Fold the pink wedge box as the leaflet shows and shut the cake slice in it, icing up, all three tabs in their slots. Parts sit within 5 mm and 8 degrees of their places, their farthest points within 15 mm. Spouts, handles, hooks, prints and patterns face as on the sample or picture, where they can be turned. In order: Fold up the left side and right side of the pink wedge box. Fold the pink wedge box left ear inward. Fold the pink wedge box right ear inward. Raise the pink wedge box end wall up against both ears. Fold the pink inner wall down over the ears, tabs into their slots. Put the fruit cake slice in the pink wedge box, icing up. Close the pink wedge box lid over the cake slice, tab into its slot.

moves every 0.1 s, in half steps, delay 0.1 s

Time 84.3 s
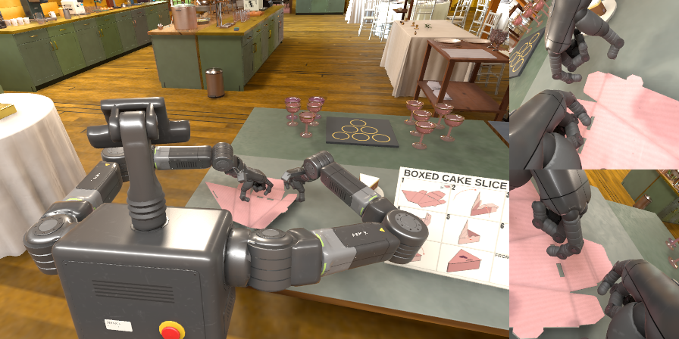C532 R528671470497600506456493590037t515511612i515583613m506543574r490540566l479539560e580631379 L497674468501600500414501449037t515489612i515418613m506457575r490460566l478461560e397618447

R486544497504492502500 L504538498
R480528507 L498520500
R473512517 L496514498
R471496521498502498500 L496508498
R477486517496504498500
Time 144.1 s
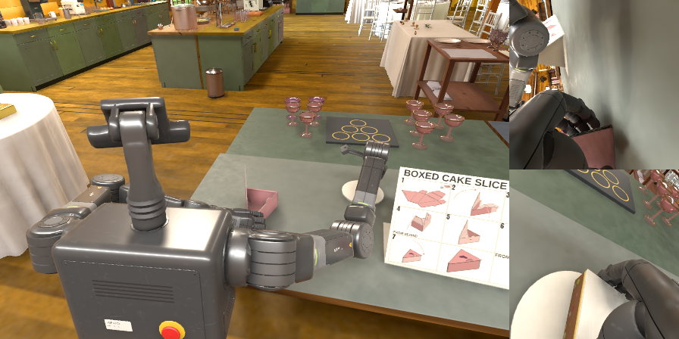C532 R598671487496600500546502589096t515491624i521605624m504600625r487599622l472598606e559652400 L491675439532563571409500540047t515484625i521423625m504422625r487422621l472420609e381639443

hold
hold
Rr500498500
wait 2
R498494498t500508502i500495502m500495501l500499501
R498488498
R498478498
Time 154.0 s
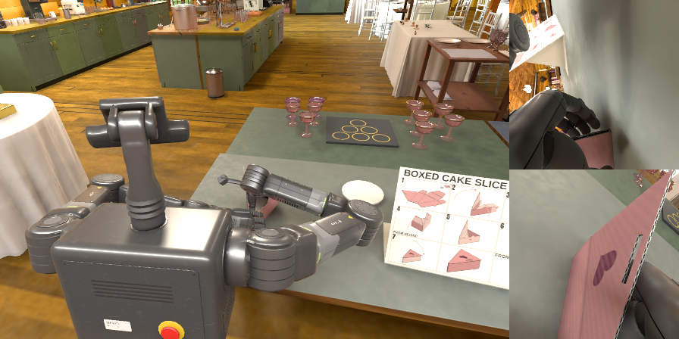C532 R496672456496600499519502598096t515483620i521611621m504610624r487609620l473604602e564640402 L491675439532563571409500540047t515484625i521423625m504422625r487422621l472420609e381639443

Rt500505502
hold
R498496498t500502501i500498501m500499501r500499500
R498494498r500498500l500499500e500492504
R498486498t500502500i500498501m500499501e500488506
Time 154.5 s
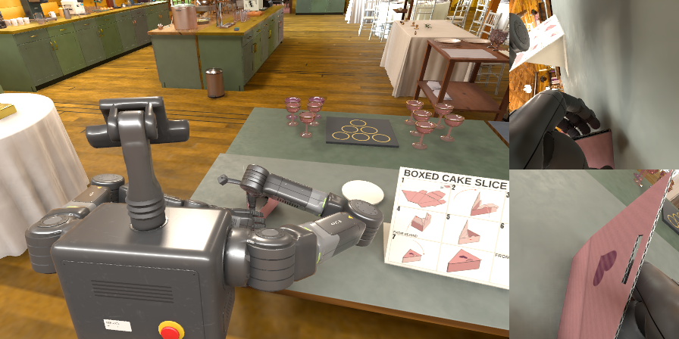C532 R496672456496600499519502598096t515490623i521609622m504607624r487605622l472604603e564639402 L491675439532563571409500540047t515484625i521423625m504422625r487422621l472420609e381639443

R498478498i500498501m500499501r500503499l500502499
R498468498t500497500
R498466498t500501501i500497501l500502499
R498474500t500504502i500497502m500499500r500501500
Rt500498500i500500501m500501500
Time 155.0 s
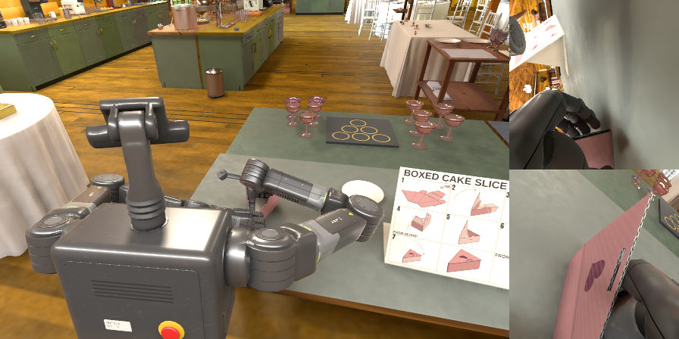C532 R496666456496600499519501598096t515490623i521605624m504606625r487608621l472605602e564636404 L491675439532563571409500540047t515484625i521423625m504422625r487422621l472420609e381639443

Ri500502500
R498498498
hold
hold
R498476498t501501500i500499500m500499500r500499501l500499501
R498454498t500506502i500497501m500496500r500497501l500497502
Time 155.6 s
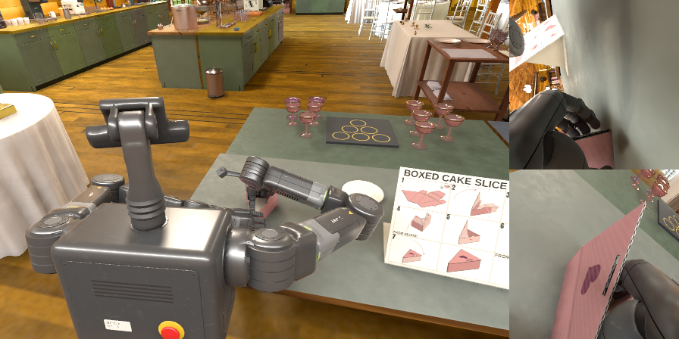C532 R496666456497600499519502598096t515487623i521607624m504607625r487608621l472605602e564635404 L491675439532563571409500540047t515484625i521423625m504422625r487422621l472420609e381639443

R500436498t500511502i500492502m500491500r500492500l500494504
R506436498500498500500t500514501i500491501m500488500r500488500l500492504
R522444505500486500500t500510500i500490501m500488500r500488500l500492504
R533460512500472498500t500509499i500489500m500488500r500488500l500498501
R533478512502466498500t500511500i500489500m500488500r500488500l500497501
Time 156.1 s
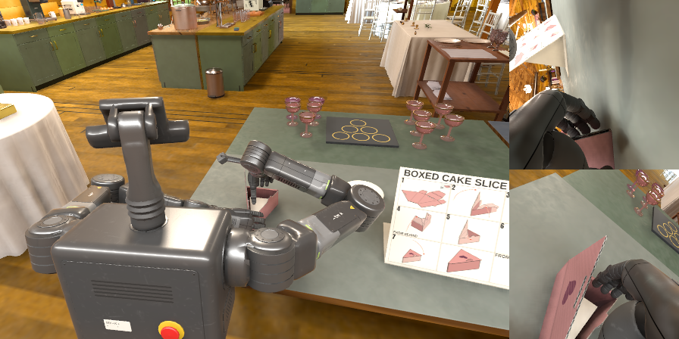C532 R499652457497600499513502599075t515503625i521594626m504592625r488593622l472596607e567629403 L491675439532563571409500540047t515484625i521423625m504422625r487422621l472420609e381639443

R523490511502464498500t500510500i500490500m500489500r500488500l500493502
R518498509502464498500t500504500i500496500m500495500r500495500l500488502
R514498509502464498500t500503500i500496500m500497500r500496500l500496500
R514498509502466498500t500498500i500500499m499500500l500499499
R512498509502470498500t500503500i500498500m500498500l500498499
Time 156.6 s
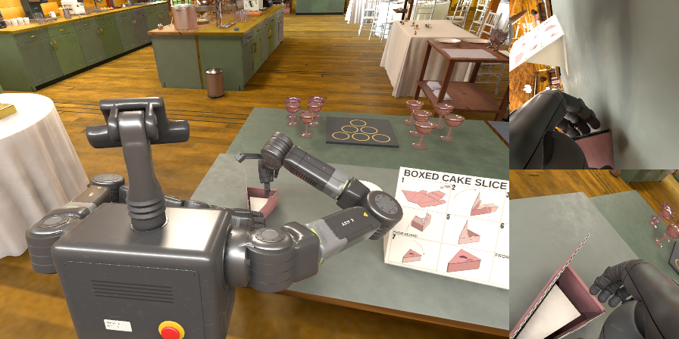C532 R505650460499600499481500598053t515513625i521582626m504580625r488581622l473584609e572629395 L491675439532563571409500540047t515484625i521423625m504422625r487422621l472420609e381639443

R510498504502476498500t500501500i500498500m500499500l500498500
R506498502502482498500t500503500l500498500
Rt500507499i500495499m500498499
R500498500t500500499i500499500m500499500
R498498498500500500500t500498500m500501500
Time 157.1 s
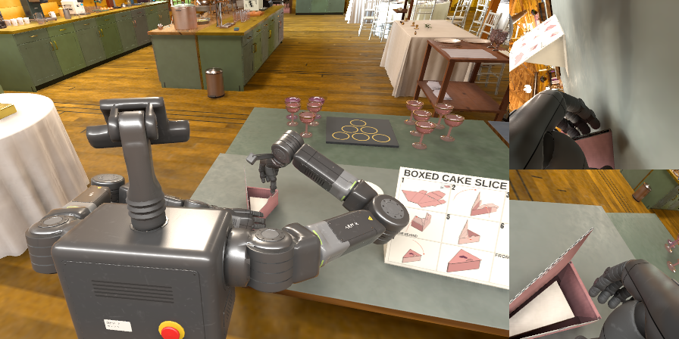C532 R507650461500600500465500594046t515518624i521578625m504578625r488580622l473582609e573629393 L491675439532563571409500540047t515484625i521423625m504422625r487422621l472420609e381639443

hold
Rm500501500
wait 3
R498498498
Re502494498
hold
hold
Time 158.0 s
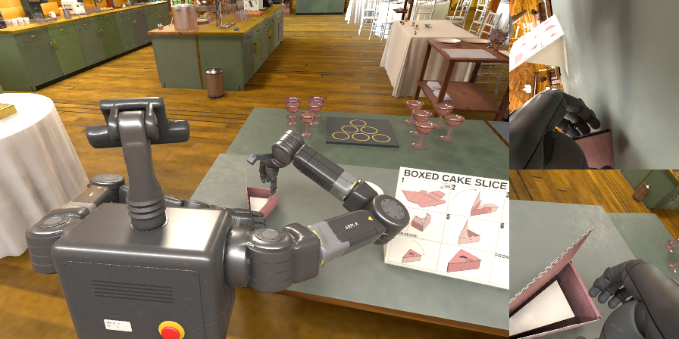C532 R507650461500600500465500594050t515514624i521579625m504580625r488580622l473582609e574628392 L491675439532563571409500540047t515484625i521423625m504422625r487422621l472420609e381639443

hold
R496496496500492500500t500494500i500506500m500505500r500506500l500504500
R494492492500482500500t500493500i500507500m500507500r500507500l500506500
R495486486500472500500
R495484484500466500500l500502500 Lt500498500r500501500l500501500
